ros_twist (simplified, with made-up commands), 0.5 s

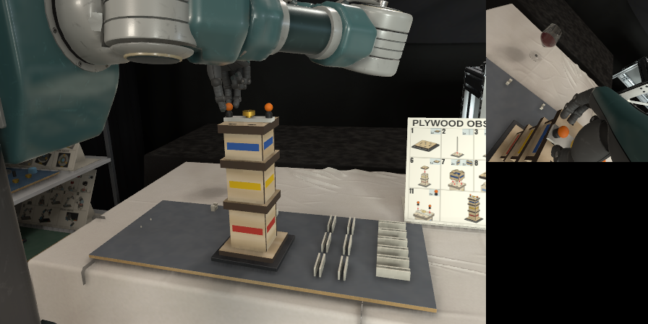R 479 -81 371, -3 -9 -100, 100 0 -3, 40, tips 15 19 124, 24 74 126, 6 74 126, -10 41 66, -22 39 59. Base. Camera -336 -407 498, 90 33 -29, 33 -94 -5

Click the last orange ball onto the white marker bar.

twist: {linear: {x: -0.013, y: -0.043, z: 0.107}, angular: {x: 0.00, y: 0.00, z: 0.00}}
gripper: {position: 0.040}
thumb: {thumb_x: 0.000, thumb_y: 0.000, thumb_z: 0.000}
index: {index_x: 0.000, index_y: 0.000, index_z: 0.000}
middle: {middle_x: 0.000, middle_y: 0.000, middle_z: 0.000}
ring: {ring_x: 0.000, ring_y: 0.000, ring_z: 0.000}
little: {little_x: 0.000, little_y: 0.000, little_z: 0.000}
cmd_vel: {linear: {x: 0.000, y: 0.000}, angular: {z: 0.000}}
